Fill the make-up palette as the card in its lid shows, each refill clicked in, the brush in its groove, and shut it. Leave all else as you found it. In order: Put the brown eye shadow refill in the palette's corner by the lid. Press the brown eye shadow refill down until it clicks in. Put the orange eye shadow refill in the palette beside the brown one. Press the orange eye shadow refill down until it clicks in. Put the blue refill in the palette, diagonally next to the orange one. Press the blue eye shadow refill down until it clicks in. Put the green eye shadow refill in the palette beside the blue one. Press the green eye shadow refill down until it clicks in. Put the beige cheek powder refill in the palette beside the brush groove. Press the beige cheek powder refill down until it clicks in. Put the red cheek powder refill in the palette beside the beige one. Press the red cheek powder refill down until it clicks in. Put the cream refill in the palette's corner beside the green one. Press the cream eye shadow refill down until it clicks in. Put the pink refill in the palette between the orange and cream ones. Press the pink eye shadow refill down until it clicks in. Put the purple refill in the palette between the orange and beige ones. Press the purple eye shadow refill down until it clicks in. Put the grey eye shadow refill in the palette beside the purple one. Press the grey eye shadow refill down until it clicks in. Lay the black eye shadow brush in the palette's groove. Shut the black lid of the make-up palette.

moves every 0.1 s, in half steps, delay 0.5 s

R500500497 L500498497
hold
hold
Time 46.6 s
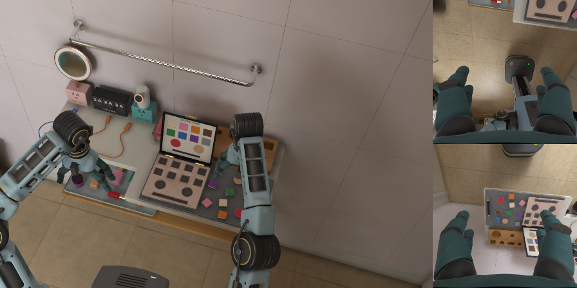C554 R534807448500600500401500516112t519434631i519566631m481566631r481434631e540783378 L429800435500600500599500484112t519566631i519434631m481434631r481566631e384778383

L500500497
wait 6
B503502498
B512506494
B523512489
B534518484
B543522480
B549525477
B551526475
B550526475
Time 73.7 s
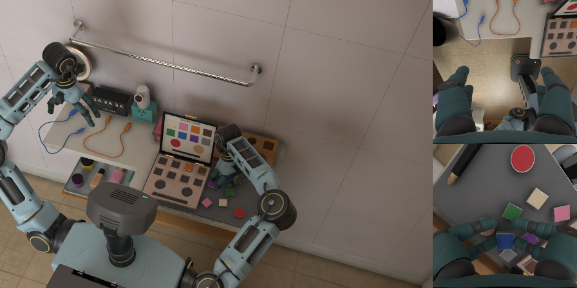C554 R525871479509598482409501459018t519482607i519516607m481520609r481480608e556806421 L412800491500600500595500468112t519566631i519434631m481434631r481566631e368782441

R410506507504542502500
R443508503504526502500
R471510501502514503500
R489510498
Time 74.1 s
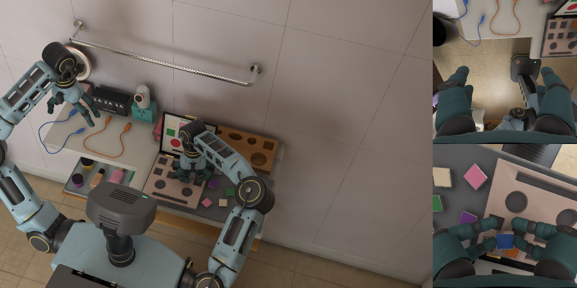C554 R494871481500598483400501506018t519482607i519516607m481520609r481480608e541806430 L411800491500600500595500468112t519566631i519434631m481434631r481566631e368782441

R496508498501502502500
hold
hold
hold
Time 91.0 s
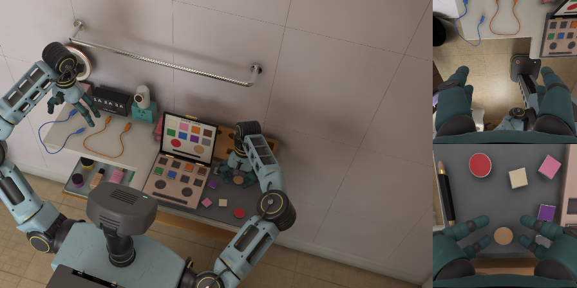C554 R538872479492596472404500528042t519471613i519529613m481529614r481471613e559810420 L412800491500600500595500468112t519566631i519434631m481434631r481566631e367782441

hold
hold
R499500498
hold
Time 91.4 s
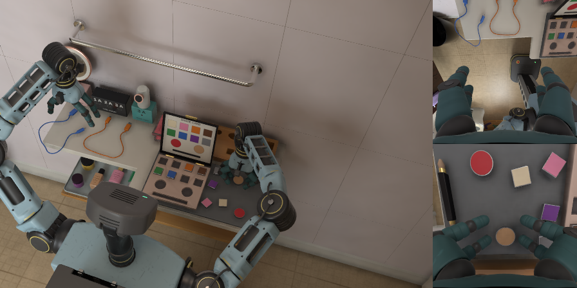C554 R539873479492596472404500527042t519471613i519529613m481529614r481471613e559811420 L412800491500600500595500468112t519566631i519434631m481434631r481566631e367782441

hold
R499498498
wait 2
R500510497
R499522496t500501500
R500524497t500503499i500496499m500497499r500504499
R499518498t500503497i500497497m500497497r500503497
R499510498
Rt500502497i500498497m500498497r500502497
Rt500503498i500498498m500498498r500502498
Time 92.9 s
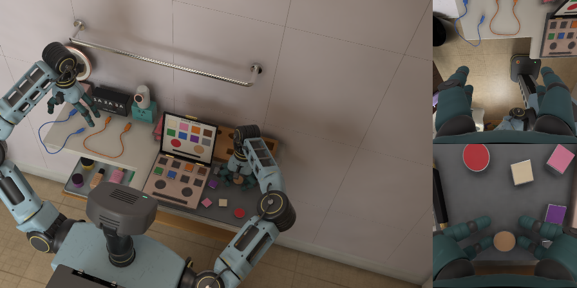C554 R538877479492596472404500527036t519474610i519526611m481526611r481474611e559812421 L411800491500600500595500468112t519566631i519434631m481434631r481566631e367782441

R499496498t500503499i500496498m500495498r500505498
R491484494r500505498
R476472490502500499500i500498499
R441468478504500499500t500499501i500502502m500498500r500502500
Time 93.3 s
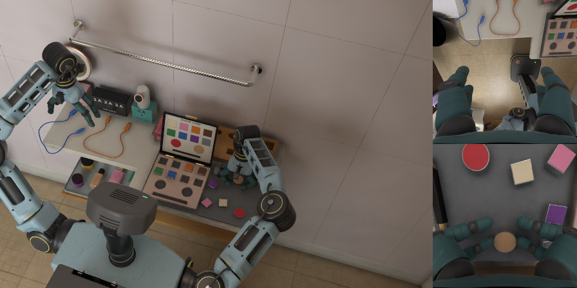C554 R538878479492596472404500527030t519477608i519523608m481524609r481476609e559812421 L412800491500600500595500468112t519566631i519434631m481434631r481566631e367782441

R404472467506500498500
R367480456509500499500
R345490450510500498500m500497499e471466508
R347496448509500499500r500503499e461466515
R365502453507500500500m500496499
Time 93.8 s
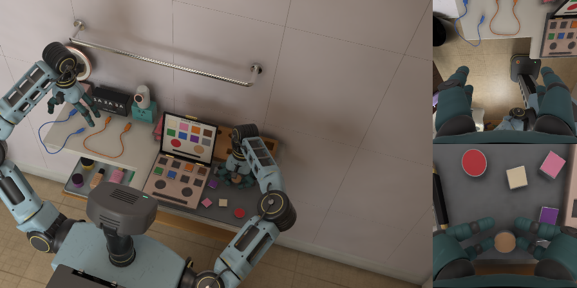C554 R534874478492596473404500528025t519479608i519520607m481524609r481476609e559810420 L412800491500600500595500468112t519566631i519434631m481434631r481566631e367782441

R404508464506500501500r500504499
R442510477m500496498
R475510488m500496498
R491508494m500495498r500504498
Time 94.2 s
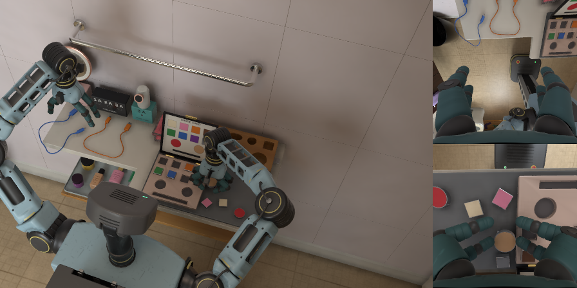C554 R508872470495598479404501527028t519478609i519522609m481524610r481476610e555804420 L411800491500600500595500468112t519566631i519434631m481434631r481566631e367782441

Rr500505498
Rm500495498
Rm500495497
Rr500506497
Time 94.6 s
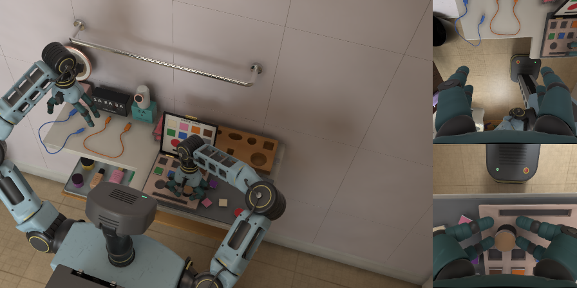C554 R495873466495598481404500527028t519478609i519522609m481524610r481476610e551802423 L411800491500600500595500468112t519566631i519434631m481434631r481566631e367782441

hold
Rm500495497
R502502499m500494497r500506497
R502506499
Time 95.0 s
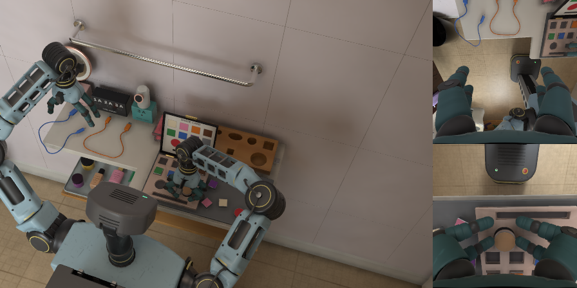C554 R495874465494598481404500527028t519478609i519522609m481524610r481476610e551802423 L411800491500600500595500468112t519566631i519434631m481434631r481566631e367782441

R502506496
R501504494r500507496
Rt500495502i500505502m500499500r500502499
R499500496t500495503m500499501r500501500
Rm500500501
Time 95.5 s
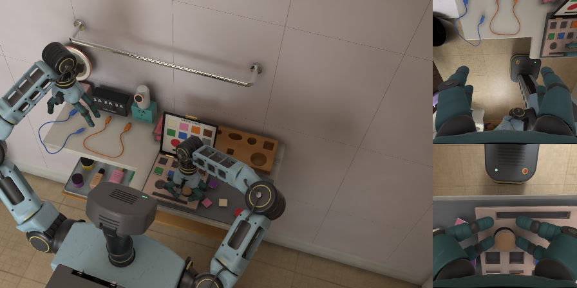C554 R495874466494598481404500527028t519478609i519522609m481524609r481476610e551802423 L411800491500600500595500468112t519566631i519434631m481434631r481566631e367782441

Rr500500501
Rm500500501
Rr500500501
R502494499t500498502i500503502m500503503r500497503
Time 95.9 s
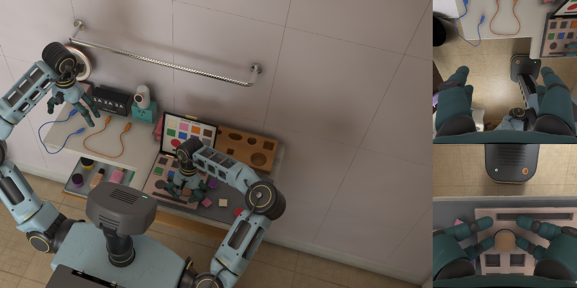C554 R495875465494598481404500527035t519474611i519525611m481525610r481476610e551802423 L411800491500600500595500468112t519566631i519434631m481434631r481566631e367782441

R502484499496500501500m500504503r500496503
R500478500494500502500t500498501i500502502m500504503r500496503
R499482498491500501500m500503501r500497501
R500492497492500503500t500508495i500491496m500493495r500507495
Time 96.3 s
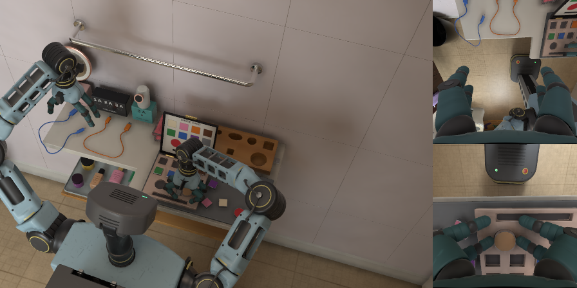C554 R495875465494598481404500527038t519473612i519527611m481525611r481475611e551802423 L411800491500600500595500468112t519566631i519434631m481434631r481566631e367782441

R500500497494500502500t500509496i500491496m500492495r500508495
Rt500508497
Rt500511499i500492498m500492498r500508498
Rt500505499i500495499r500505499
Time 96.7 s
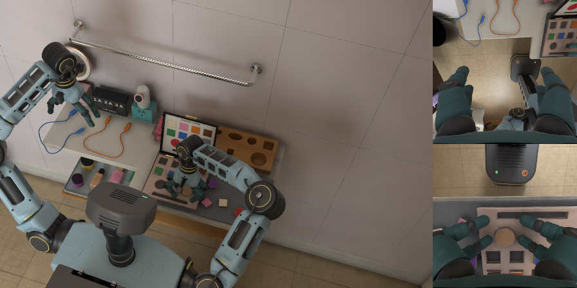C554 R495872465494597478404500527042t519471613i519529613m481529614r481471614e550802423 L411800491500600500595500468112t519566631i519434631m481434631r481566631e367782441

Rt500502498i500495498m500495498r500505498
R502500499t500504500i500496500m500496500r500504500
Ri500495500m500495500r500505500
Rr500504501
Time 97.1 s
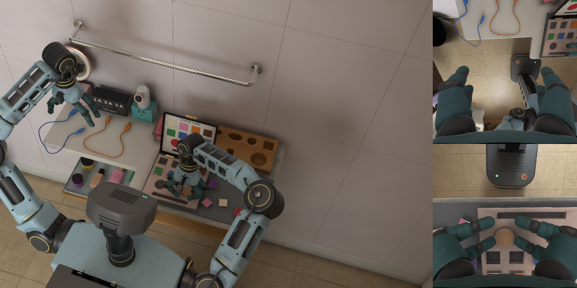C554 R495872465493597476404500527022t519481609i519520609m481521609r481479609e550803424 L411800491500600500595500468112t519566631i519434631m481434631r481566631e367782441

Rt500502500i500496500m500496500r500504500
Rt500502499i500498499m500498499r500502499
R500502497t500501500i500500501m500500501r500501500
R500514497t500502499i500498499m500498499r500502499
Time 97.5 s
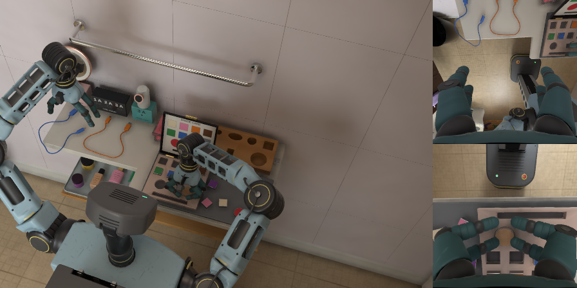C554 R495872465493597476404500527011t519487609i519514609m481515609r481485609e550803424 L411800491500600500595500468112t519566631i519434631m481434631r481566631e367782441

R500528497t500500501i500499501m500499501r500501501
R502536499m500499500
R503538498
R503534498m500502504
R503530498496500501500m500502506r500498506
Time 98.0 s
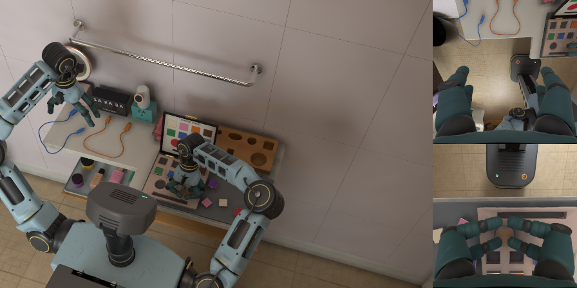C554 R495872465493597476404500527005t519490609i519511609m481512609r481488608e550803424 L411800491500600500595500468112t519566631i519434631m481434631r481566631e367782441

R503528498m500502508r500498508
Rr500497509
Rm500503509
R503524498m500503510r500497510
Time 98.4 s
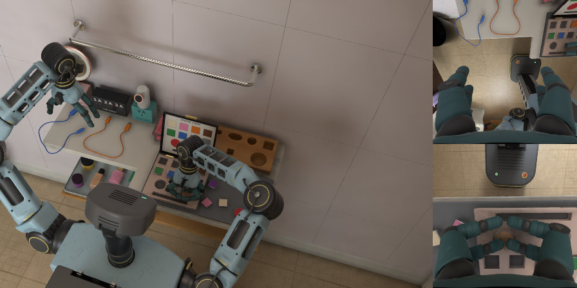C554 R495875465493597478404500527004t519490609i519510609m481509604r481491604e550804424 L411800491500600500595500468112t519566631i519434631m481434631r481566631e367782441

R503504498m500503511r500497511
R503486498m500504511
R505482497r500496509
R507484493m500505507r500495507
R518486487
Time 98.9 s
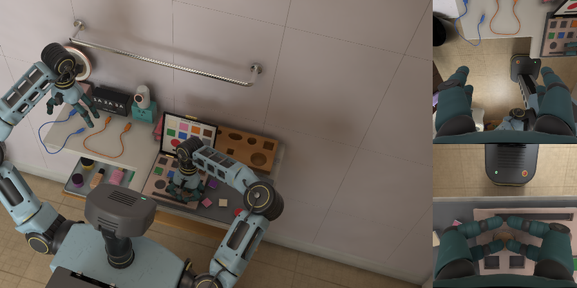C554 R495876465494598479404500527004t519490610i519510609m481509604r481491604e550804424 L411800491500600500595500468112t519566631i519434631m481434631r481566631e368782441

R537490479t500496500i500504500m500508502r500493501
R569492469500500500500t500485501i500515501m500515497r500486497
R598496458502500499500t500482504i500519504m500516499r500484499
R624498450m500512499
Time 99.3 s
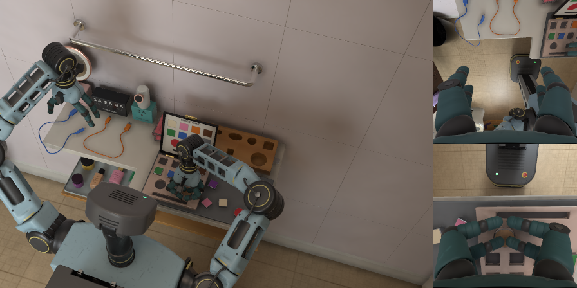C554 R495873466493597476404500527004t519490610i519510609m481510612r481490612e550803424 L412800492500600500595500468112t519566631i519434631m481434631r481566631e368782441

R636500444502500499500m500506500r500493500
R634502443502500499500
R621504447502500499500
R595508458
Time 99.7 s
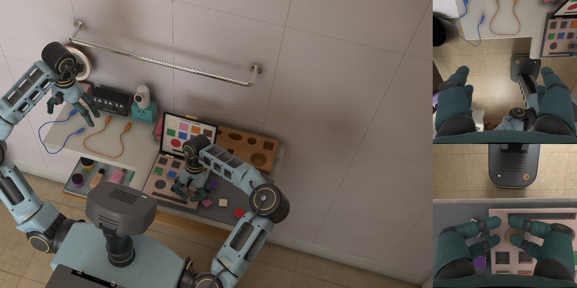C554 R503871462493597476404500528020t519481610i519518610m481521614r481480614e559803417 L411800491500600500595500468112t519566631i519434631m481434631r481566631e367782441

R567510470500500497500e524512451
R537508484
R517506493
hold
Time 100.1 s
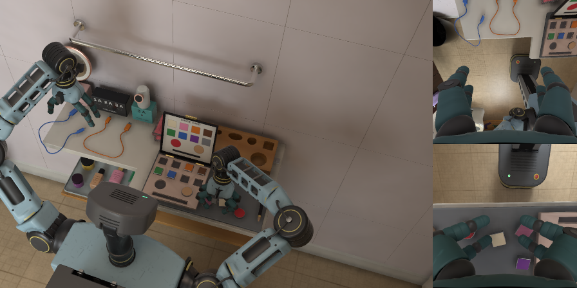C554 R527871452492597478404499528042t519471613i519529613m481529614r481471614e573806399 L412800491500600500595500468112t519566631i519434631m481434631r481566631e367782441

R502502499
hold
hold
hold
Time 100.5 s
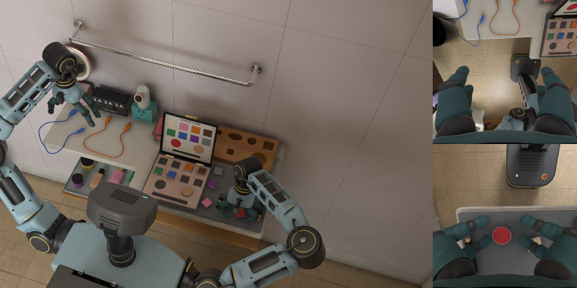C554 R538873448493597478404499528042t519471614i519529613m481529614r481471613e577808392 L412800491500600500595500468112t519566631i519434631m481434631r481566631e367782441

R499510498
R499520498t500500499i500499500
R500524497t500502499i500496499m500496499r500504499
R500518497t500503497i500497497m500497497r500503497
R500510497m500494495r500503497
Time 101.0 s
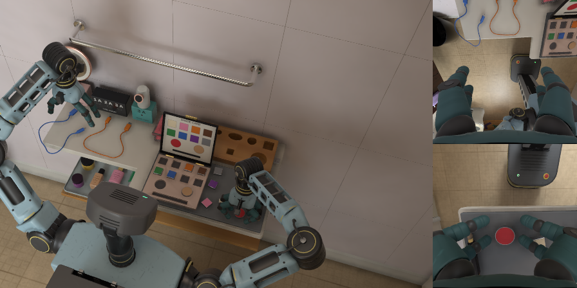C554 R539874448494597478404500528042t519471614i519529613m481529614r481471613e577808392 L412800491500600500595500468112t519566631i519434631m481434631r481566631e367782441

Rt500502497i500499497m500498497
Rt500503498i500498498m500498498r500502498
R499500498t500503499i500497498m500498499r500503498
Rt500501500i500499500m500500499r500501500
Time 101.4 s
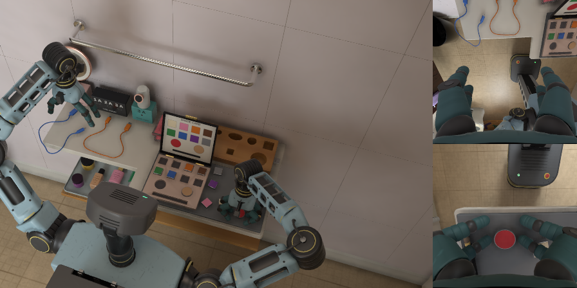C554 R539877448494597478404500528038t519473612i519527613m481527613r481473613e577809393 L412800491500600500595500468112t519566631i519434631m481434631r481566631e367782441

Rt500501499i500497499m500497499r500503499
Rt500502499i500496499m500496498r500504499
R499496498
R496486501t500503499i500497498m500495497r500505497
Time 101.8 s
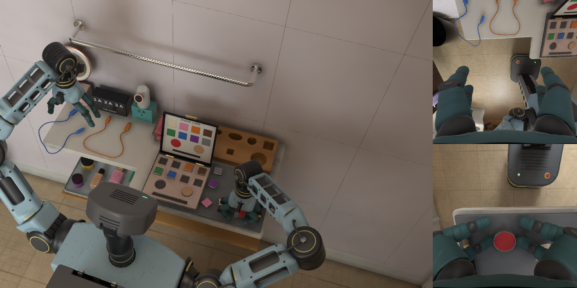C554 R539878448494597478404500528033t519476609i519525610m481525610r481475610e577809393 L412800491500600500595500468112t519566631i519434631m481434631r481566631e367782441

R490474502t500499501i500501501m500499500r500502499
R470470509502500499500t500499501i500502501m500498500
R448472517r500502499
R417480528503500500500r500503499
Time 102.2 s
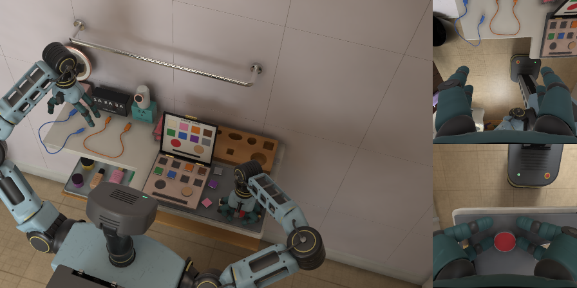C554 R539878448494597478404500528027t519478608i519521609m481524609r481476610e577809393 L412800491500600500595500468112t519566631i519434631m481434631r481566631e367782441

R391486540504500499500m500497499
R365494548504500499500e427470595
R348498555504500499500m500496499r500504499
R338500557506500501500
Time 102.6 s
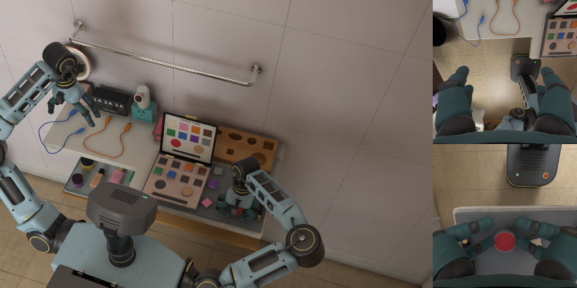C554 R534873449494598479404500528028t519478609i519522609m481524610r481476610e575807395 L412800491500600500595500468112t519566631i519434631m481434631r481566631e367782441

R336500559506500501500
R347500553506500501500m500496498r500504498
R364502546506500501500m500495498r500505498
R392504537507500503500
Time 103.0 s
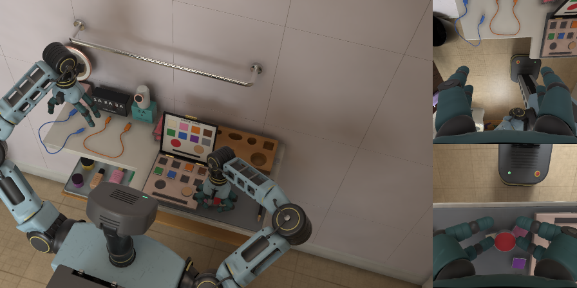C554 R512871458496598480404501528029t519478609i519523609m481524610r481476610e563802411 L412800491500600500595500468112t519566631i519434631m481434631r481566631e368782441

R419504527
R448506517m500495497r500505497
R472508509m500494497
R491508504
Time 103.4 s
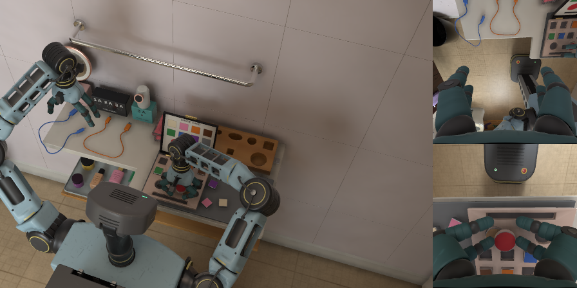C554 R484872468497598482404502527029t519478609i519523609m481524610r481476610e542801428 L411800491500600500595500468112t519566631i519434631m481434631r481566631e368782441

R498508501m500494497r500505497
R502504499r500506497
hold
Rm500493496
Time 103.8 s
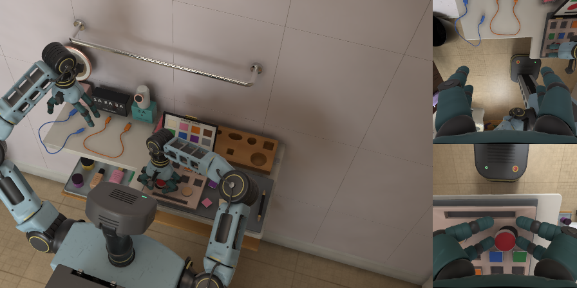C554 R472873472496599484404500527029t519478609i519523609m481524610r481476609e532803432 L411800491500600500595500468112t519566631i519434631m481434631r481566631e368782441

hold
hold
hold
Rr500507497
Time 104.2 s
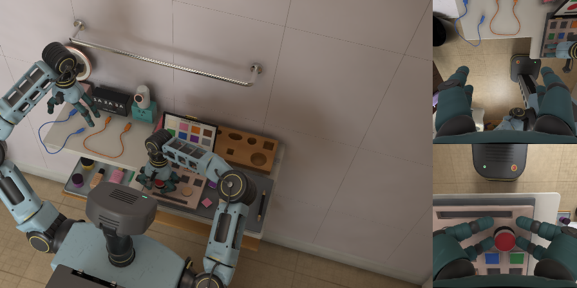C554 R472874472495599485404500527029t519478609i519523609m481524610r481477609e532804432 L411800491500600500595500468112t519566631i519434631m481434631r481566631e368782441

Rm500493496
R503500498
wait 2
R500498497m500492496
Rr500508497
hold
R499504496r500508496
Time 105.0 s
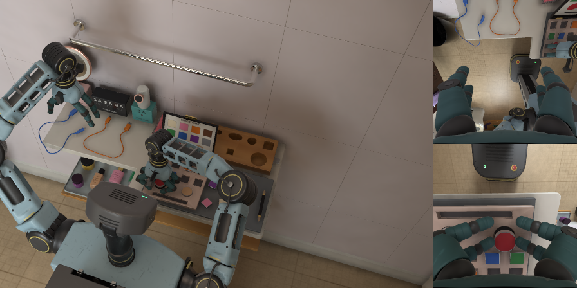C554 R472874473495599485404500527029t519478609i519523609m481523609r481477609e532804432 L411800491500600500595500468112t519566631i519434631m481434631r481566631e368782441

R500506493
R500506493
R500504493t500496502i500504502m500496499r500504499
Rt500495502i500505502m500497499r500503499
Rt500496502i500504502m500497500r500502500
Rm500498500r500502500
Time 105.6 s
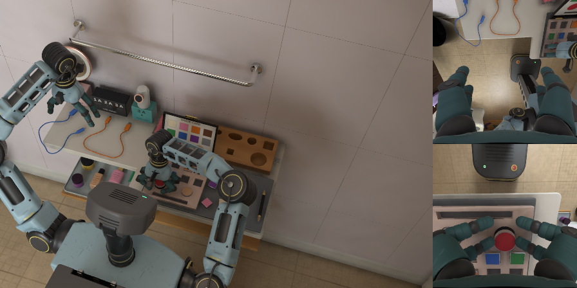C554 R472875472495599485404500527029t519478609i519523609m481523609r481477609e532804432 L411800491500600500595500468112t519566631i519434631m481434631r481566631e368782441

Rr500502500
Rm500499500r500501500
R500496497t500497502i500503502m500501502r500498503
R502488499496500501500m500502503r500497503
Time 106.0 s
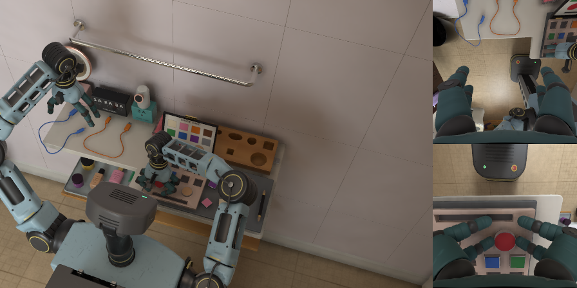C554 R472875472495599485404500527037t519473611i519526611m481524610r481476610e532804432 L411800491500600500595500468112t519566631i519434631m481434631r481566631e368782441

R503478500492500503500i500502502m500503503r500497503
R503480500488500504500m500504502r500497502
R502486499488500504500t500504497i500496497m500499497r500501497
R500496497490500502500t500509496i500491496m500493496r500507496
R500500497492500503500m500493496r500507496
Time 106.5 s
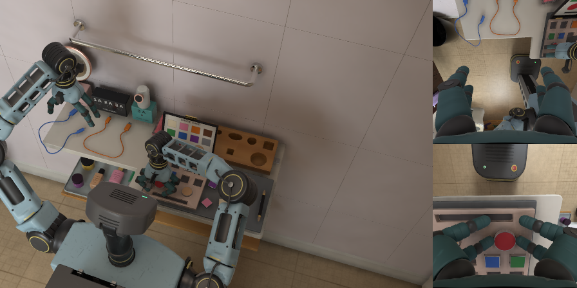C554 R472874472495599484404500527041t519471613i519528613m481525612r481474612e532804432 L411800491500600500595500468112t519566631i519434631m481434631r481566631e367782441

Rt500509498i500491498m500492498r500508498
Rt500512499i500488499m500488499r500511499
Rt500502499i500497498m500497498r500503498
Rt500503498i500495497m500495497r500506497
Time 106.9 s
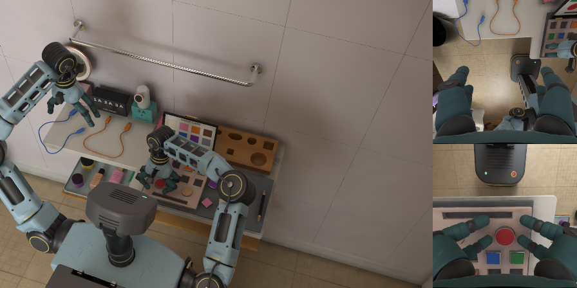C554 R472872472493597477404500528035t519474611i519526611m481525611r481474612e532805433 L411800491500600500595500468112t519566631i519434631m481434631r481566631e368782441

Rt500501500i500499500m500499500r500501500
Rt500504499i500496499m500496499r500504499
Ri500496499m500496499r500504499
R502506499t500500501i500500501m500500501r500500501
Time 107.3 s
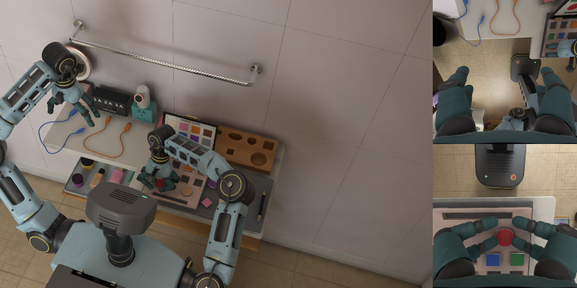C554 R472872472493597475404500528013t519486609i519515609m481515609r481484609e532806434 L411800491500600500595500468112t519566631i519434631m481434631r481566631e368782441

R502520499t500501500i500498500m500498500r500502500
R502532499t500500501i500500501m500500501r500500501
R500536497t500502499i500497499m500497499r500503499
R502536496i500497498m500498500r500502500
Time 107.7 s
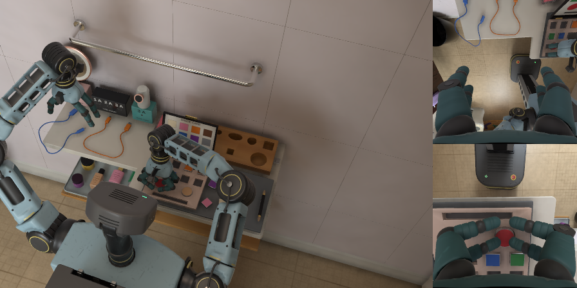C554 R472872472493597475404500528008t519488608i519512608m481512608r481487608e532806434 L411800491500600500595500468112t519566631i519434631m481434631r481566631e368782441

R502532496497500500500t500502499
Ri500498499m500500504r500500504
Ri500499500
Rr500499506
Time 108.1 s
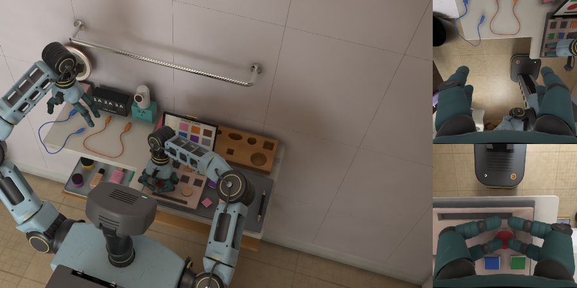C554 R472875472493597476404499528007t519488609i519511608m481509604r481491604e531807434 L411800491500600500595500468112t519566631i519434631m481434631r481566631e367782441

hold
R503512498
R503490498
R508476497
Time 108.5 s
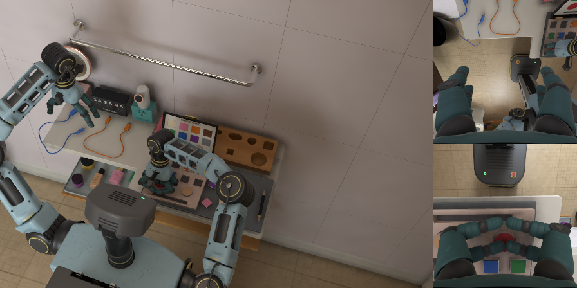C554 R472876472493597478404499528002t519490608i519508607m481508601r481492601e531807434 L411800491500600500595500468112t519566631i519434631m481434631r481566631e368782441

R514474495t500501500i500499500m500500504r500499504
R531478488498496501500t500499502i500502503m500502504r500498504
R561484479500492500500
R598492473502488499500t500488501i500513502m500513502r500487502
R637494465502484499500t500485501i500516502m500516502r500484502
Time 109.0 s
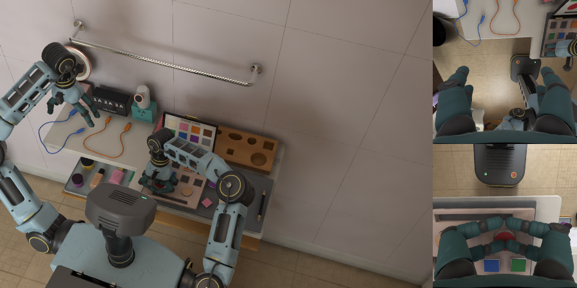C554 R473874472493597476404500528002t519490608i519508607m481509606r481491606e532807434 L411800492500600500595500468112t519566631i519434631m481434631r481566631e368782441

R661496458502480499500i500514501m500514501r500486501
R672498453502478499500i500508500
R664500456502478499500
R640504463500482497500t500499500e575504423
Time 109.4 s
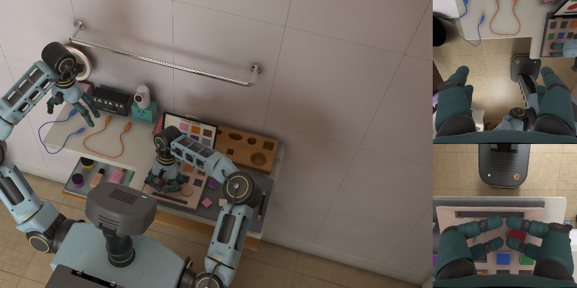C554 R482872469494597476403500524008t519487609i519512609m481512609r481488609e540805430 L411800491500600500595500468112t519566631i519434631m481434631r481566631e368782441

R607506472500486497500e550506443
R567510480
R536510489
R515508494499498498500
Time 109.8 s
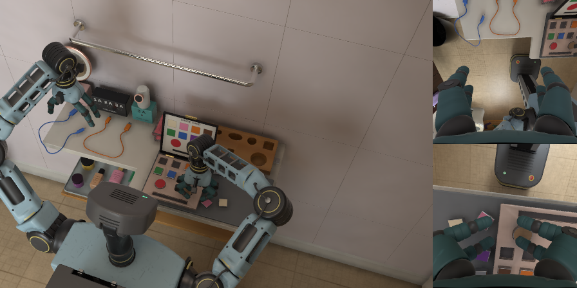C554 R511871462496597477401499511034t519475610i519525610m481525610r481475610e561805416 L412800491500600500595500468112t519566631i519434631m481434631r481566631e367782441

R505506497
hold
hold
hold
